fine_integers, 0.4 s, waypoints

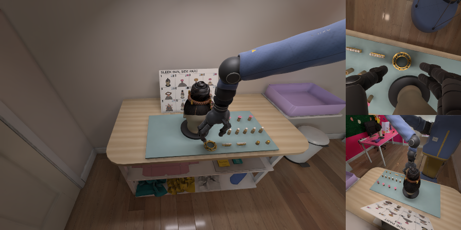R 634 -96 106, -1 0 -100, -42 91 0, 76, tips 0 -50 176, 15 49 178, -15 49 178. Base. Camera 139 12 657, 73 15 -66, 20 -98 0
63420,-9586,10641,6738,-30623,-44,7644,0,-5000,17650,1517,4891,17778,-1517,4897,17784,0,0,0

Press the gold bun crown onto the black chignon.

64045,-9559,5844,7023,-30639,-61,7691,0,-5088,17604,1517,4929,17781,-1517,4936,17786,1,15,1
